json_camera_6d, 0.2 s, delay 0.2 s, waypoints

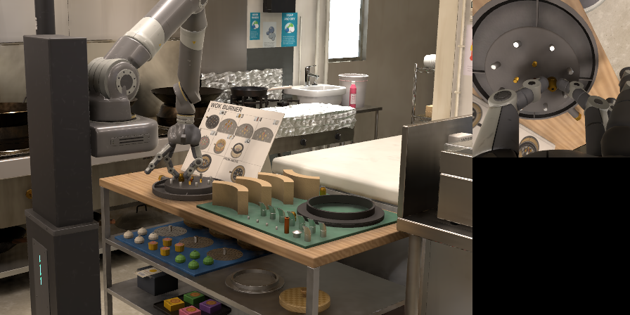R -187 52 2425, -8 98 20, -100 -8 1, 12, tips 0 -17 175, 30 114 165, 0 19 177, -30 113 167. Camera 632, 1 -98 -21
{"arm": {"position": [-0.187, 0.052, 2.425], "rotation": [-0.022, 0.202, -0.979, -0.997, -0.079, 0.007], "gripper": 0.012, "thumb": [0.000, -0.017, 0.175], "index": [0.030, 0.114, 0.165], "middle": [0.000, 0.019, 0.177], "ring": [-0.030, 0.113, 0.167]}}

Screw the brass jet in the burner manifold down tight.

{"arm": {"position": [-0.185, 0.052, 2.428], "rotation": [-0.812, 0.115, -0.572, -0.582, -0.233, 0.779], "gripper": 0.000, "thumb": [0.000, -0.010, 0.172], "index": [0.030, 0.102, 0.173], "middle": [0.000, 0.005, 0.172], "ring": [-0.030, 0.104, 0.173]}}
